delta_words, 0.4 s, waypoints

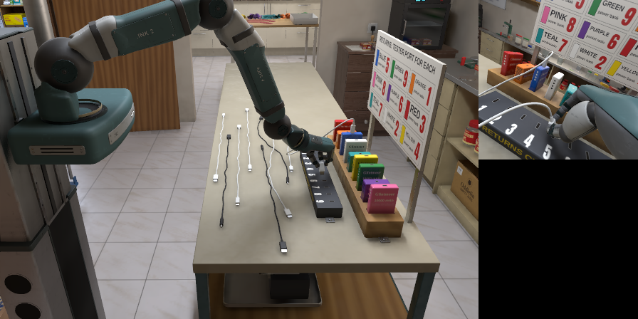R 248 570 1090, 19 92 35, 98 -20 -1, 3, tips 16 33 125, 16 59 126, 7 45 63. Base. Camera 639, -1 45 89, 100 1 0

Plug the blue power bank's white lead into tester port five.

R down 2 close 3t502519494i503481493m500500500 B500500500
